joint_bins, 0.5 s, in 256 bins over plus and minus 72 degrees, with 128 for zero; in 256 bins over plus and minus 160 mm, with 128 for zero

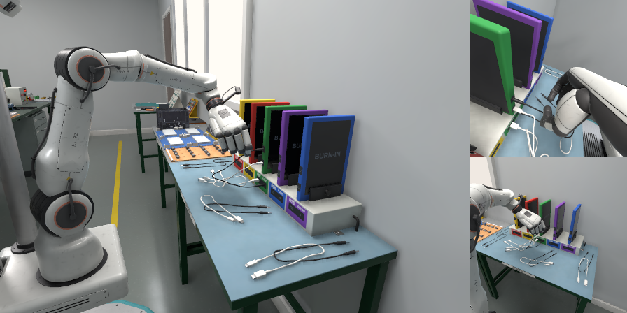R joints -20 10 93 -74 102 99, 619 25 167, 31 -7 -95, -13 -99 3, 3, tips 24 49 155, 25 85 157, 9 60 101, -14 58 90, -31 56 82. Torso joints 272. Base. Camera 150 -748 452, 47 83 -30, 88 -48 2

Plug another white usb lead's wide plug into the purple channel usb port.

131 112 169 124 109 155 6 128 128 128 128 128 128 128 129 130 128 127 130 128 128 130 128 128 128 128
